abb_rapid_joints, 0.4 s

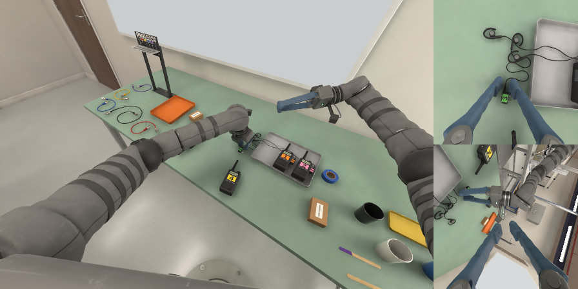R joints 71 35 -60 47 -75 106 -62, 662 -180 250, -6 95 -30, -54 22 81, 19. L joints 62 6 -71 67 74 -85 48, 658 -62 17, 32 -21 -92, -56 -83 0, 16. Camera 98 9 625, 67 8 -74, 11 -99 0
T_ROB_R: MoveAbsJ [70.5,34.9,-59.8,46.6,-75.4,105.9,-62.0], vmax, fine, tool0;
T_ROB_R: g_MoveTo 18.5;
T_ROB_L: MoveAbsJ [61.6,5.9,-70.6,66.9,73.9,-85.1,47.6], vmax, fine, tool0;
T_ROB_L: g_MoveTo 16.4;

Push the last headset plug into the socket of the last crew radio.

T_ROB_L: MoveAbsJ [61.5,5.7,-70.5,66.3,74.3,-85.0,47.2], vmax, fine, tool0;
T_ROB_L: g_MoveTo 8.4;
